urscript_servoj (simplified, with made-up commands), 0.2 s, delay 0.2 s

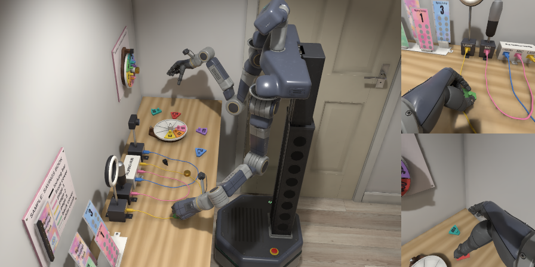R joints -2 22 25 117 -4 -87 42, 515 -322 1028, 49 32 -81, 55 -83 1, 96, tips 15 -12 123, 21 106 124, 4 106 125, -13 107 122, -28 104 102. L joints 66 8 -8 86 50 -77 -22, 409 411 827, 28 -55 -79, -89 -45 0, 5, tips 15 -33 124, 15 -62 125, 6 -44 75, -10 -40 66, -22 -39 59. Torso joints 621. Base. Camera 242 1578 2148, 5 -79 -62, -100 -7 1
right: servoj([-0.0364, 0.3819, 0.4374, 2.0399, -0.0635, -1.5138, 0.7265])
right: rq_move(0)
right: set_thumb([0.015, -0.012, 0.123])
right: set_index([0.021, 0.106, 0.124])
right: set_middle([0.004, 0.106, 0.125])
right: set_ring([-0.013, 0.107, 0.122])
right: set_little([-0.028, 0.104, 0.102])
left: servoj([1.1569, 0.1335, -0.1418, 1.5061, 0.8660, -1.3487, -0.3863])
left: rq_move(242)
left: set_thumb([0.015, -0.033, 0.124])
left: set_index([0.015, -0.062, 0.125])
left: set_middle([0.006, -0.044, 0.075])
left: set_ring([-0.010, -0.040, 0.066])
left: set_little([-0.022, -0.039, 0.059])
set_torso([0.621])
set_base([0.000, 0.000, 0.0000])

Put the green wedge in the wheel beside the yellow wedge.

left: servoj([1.1571, 0.1390, -0.1420, 1.5017, 0.8677, -1.3565, -0.3907])
left: rq_move(255)
left: set_thumb([0.015, -0.036, 0.123])
left: set_index([0.016, -0.058, 0.125])
left: set_little([-0.021, -0.039, 0.059])
